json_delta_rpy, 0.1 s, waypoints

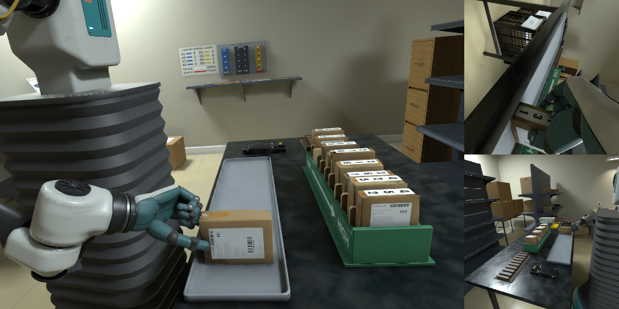R 379 -250 803, 84 15 -53, -17 98 0, 20, tips 15 23 124, 15 72 125, 6 44 73, -10 40 65, -21 39 58. Base. Camera 560 -662 1093, -26 91 -31, 97 25 -9

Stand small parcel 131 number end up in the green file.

{"arm": {"position": {"x": 3.0, "y": 0.0, "z": 5.9}, "rotation": {"roll": 0.3, "pitch": 0.3, "yaw": 0.0}, "grip": 0.06, "thumb": {"thumb_x": 0.0, "thumb_y": 9.8, "thumb_z": -1.4}, "index": {"index_x": 1.1, "index_y": -9.8, "index_z": -1.4}, "middle": {"middle_x": 0.0, "middle_y": -0.1, "middle_z": -1.6}, "ring": {"ring_x": 0.0, "ring_y": 0.0, "ring_z": -1.7}, "little": {"little_x": 0.7, "little_y": 0.5, "little_z": -1.5}}, "base": {"forward": -0.1, "left": 0.3, "turn_left": 0.0}}
